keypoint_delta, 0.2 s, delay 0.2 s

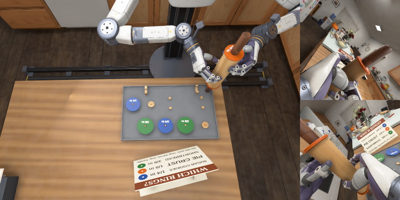R 287 678 383, 91 30 -30, -31 0 -95, 53, tips 15 13 124, 23 81 125, 6 81 125, -9 40 58, -21 40 52. L 294 595 382, -98 0 -20, -20 1 98, 56, tips 16 -12 124, 24 -83 126, 7 -83 126, -10 -43 56, -22 -42 51. Base. Camera 880, 0 94 35, 100 0 0

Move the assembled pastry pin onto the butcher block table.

R500500499495500487504500515t503540488i498478496m499478494r499501499l500501499 L500501500495501526505501473t499514500i500489500m500489500r500502506l501503506 B500500500
